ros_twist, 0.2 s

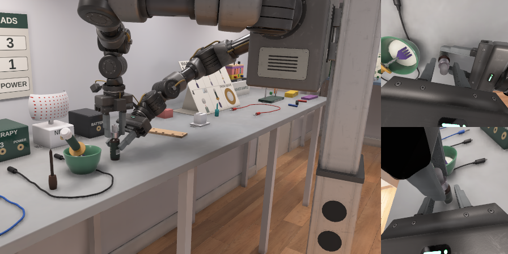R 549 161 51, 17 84 -52, 98 -20 0, 47. L 550 164 91, 0 0 -100, -39 -92 0, 42. Base. Camera -108 1044 403, 40 -88 -26, -91 -42 4

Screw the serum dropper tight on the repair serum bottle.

right_twist: {linear: {x: 0.000, y: 0.003, z: -0.002}, angular: {x: 0.00, y: 0.00, z: 0.00}}
right_gripper: {position: 0.047}
left_twist: {linear: {x: -0.002, y: 0.000, z: -0.004}, angular: {x: 0.00, y: 0.00, z: 0.00}}
left_gripper: {position: 0.042}
cmd_vel: {linear: {x: 0.000, y: 0.000}, angular: {z: 0.00}}
